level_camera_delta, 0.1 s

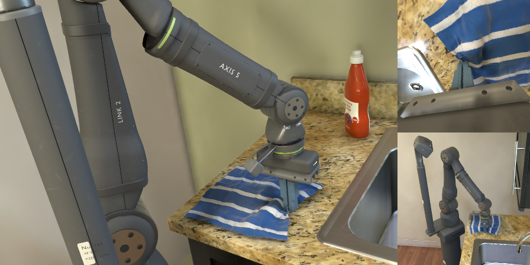R 110 504 704, 0 100 1, -81 -1 59, 2. Camera 1432, -7 41 91, 99 16 0

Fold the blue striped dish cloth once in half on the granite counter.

R497485502497500496498
